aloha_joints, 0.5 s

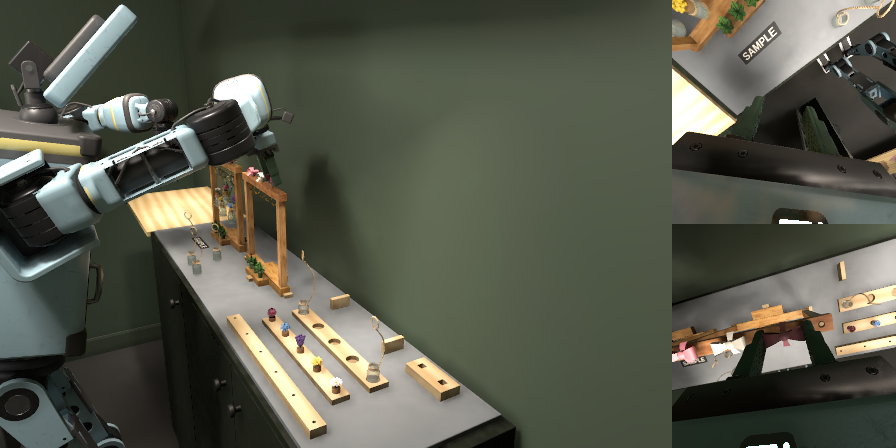R joints 125 20 -94 87 96 -88 -111, 518 -64 311, 30 0 -95, -3 -100 -1, 47. L joints 135 75 -110 122 -75 97 -3, 348 362 236, -1 -1 -100, -76 -65 2, 51. Torso joints 503. Base. Camera 45 -1235 602, 46 83 -31, 87 -49 1
[2.357, 1.301, -1.912, 2.123, -1.302, 1.686, -0.055, 0.46, 2.174, 0.344, -1.637, 1.524, 1.670, -1.544, -1.935, 0.42, 0.503, 0.000, 0.000, 0.000]

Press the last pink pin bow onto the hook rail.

[2.357, 1.301, -1.912, 2.123, -1.302, 1.686, -0.055, 0.46, 2.157, 0.349, -1.644, 1.541, 1.654, -1.529, -1.923, 0.36, 0.503, 0.000, 0.000, 0.000]
